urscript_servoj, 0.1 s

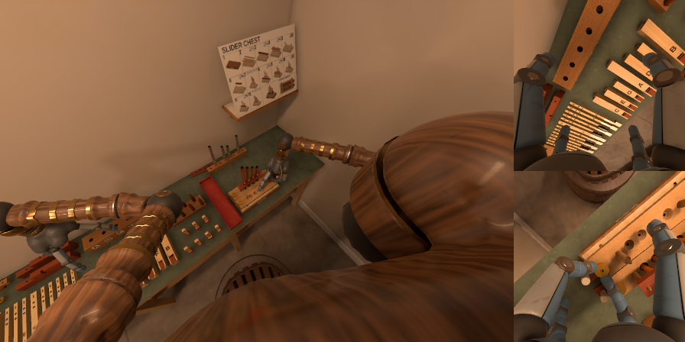R joints 76 61 -112 103 66 -75 15, 537 -349 840, -7 17 -98, 95 33 -1, 16, tips 0 -18 177, 117 0 177, 0 17 176, -116 0 177. L joints -21 50 84 107 -52 -105 12, 536 540 981, 0 0 -100, 0 -100 0, 195, tips 0 110 179, 110 0 179, 0 -110 179, -110 0 179. Torso joints 484. Base. Head -25 56. Camera 101 -35 1716, 50 -23 -83, -42 -91 0
servoj([1.3267, 1.0630, -1.9547, 1.7975, 1.1562, -1.3121, 0.2632]) # right
rq_move(234) # right
set_thumb([0.000, -0.018, 0.177]) # right
set_index([0.117, 0.000, 0.177]) # right
set_middle([0.000, 0.017, 0.176]) # right
set_ring([-0.116, 0.000, 0.177]) # right
servoj([-0.3721, 0.8790, 1.4672, 1.8683, -0.9155, -1.8380, 0.2030]) # left
rq_move(0) # left
set_thumb([0.000, 0.110, 0.179]) # left
set_index([0.110, 0.000, 0.179]) # left
set_middle([0.000, -0.110, 0.179]) # left
set_ring([-0.110, 0.000, 0.179]) # left
set_torso([0.484])
set_base([0.000, 0.000, 0.0000])
set_head([-0.4378, 0.9801])

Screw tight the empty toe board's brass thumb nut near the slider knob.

servoj([1.3224, 1.0545, -1.9550, 1.8092, 1.1547, -1.3097, 0.2805]) # right
rq_move(254) # right
set_thumb([0.000, 0.010, 0.158]) # right
set_index([0.116, 0.000, 0.177]) # right
set_middle([0.000, -0.020, 0.147]) # right
servoj([-0.3703, 0.8790, 1.4673, 1.8666, -0.9150, -1.8376, 0.2025]) # left
set_base([0.000, 0.000, 0.0001])
set_head([-0.4355, 0.9800])
